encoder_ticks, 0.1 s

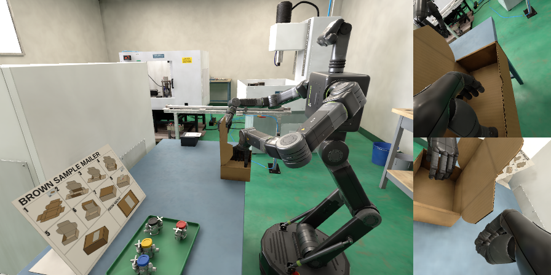R joints 51 45 -53 84 89 -60 -42, 520 -201 937, 4 8 -100, 44 89 9, 0, tips 14 45 123, 20 53 126, 4 50 125, -12 51 121, -27 53 109. L joints 55 41 -80 105 67 -47 -9, 399 61 873, -1 0 -100, -35 94 0, 68, tips 15 -5 125, 21 -88 126, 4 -88 125, -13 -89 122, -27 -91 108. Torso joints 376. Base. Camera 385 1133 1409, 18 -92 -34, -98 -19 -2
2625,2566,1449,3003,3065,1367,1573,0,14,45,123,20,53,126,4,50,125,-12,51,121,-27,53,109,2677,2516,1135,3241,2810,1512,1946,68,15,-5,125,21,-88,126,4,-88,125,-13,-89,122,-27,-91,108,376,0,0,2048

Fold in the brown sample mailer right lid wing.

2632,2552,1443,3001,3052,1369,1588,0,15,45,122,21,50,125,3,50,125,-12,52,121,-27,53,109,2649,2497,1125,3189,2808,1549,1906,72,15,-3,125,21,-90,126,4,-91,125,-13,-92,122,-27,-92,108,376,0,0,2048
